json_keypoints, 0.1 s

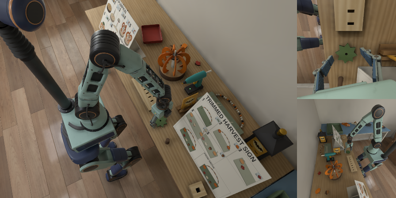R 353 -128 25, 1 0 -100, 96 26 0, 102. Base. Camera 88 -495 1061, 22 43 -87, 89 -45 0
{"arm": {"points": [351.9, -127.8, 145.2, 293.9, -144.3, 25.0, 411.2, -112.4, 25.4]}, "base": [0.0, 0.0, 0.000]}

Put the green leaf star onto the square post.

{"arm": {"points": [352.2, -127.7, 141.7, 294.2, -144.1, 21.5, 411.5, -112.3, 22.0]}, "base": [-0.1, -0.1, 0.000]}
